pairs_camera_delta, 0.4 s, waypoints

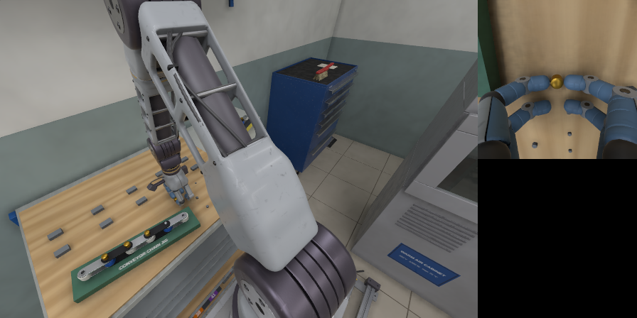R -225 150 746, 0 76 65, -71 -46 54, 16, tips 18 -16 131, 18 16 131, -18 16 131, -18 -16 131. Base. Camera 604, 0 -76 -65

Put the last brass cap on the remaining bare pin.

position x=+0 y=+0 z=+0 rotation rx=-0.2 ry=-0.4 rz=+0.8 grip=-7 thumb thumb_x=+0 thumb_y=+1 thumb_z=-2 index index_x=+0 index_y=-6 index_z=-2 middle middle_x=+0 middle_y=-5 middle_z=-2 ring ring_x=+0 ring_y=+5 ring_z=-2 | base forward=+0 left=+1 turn_left=+0.0
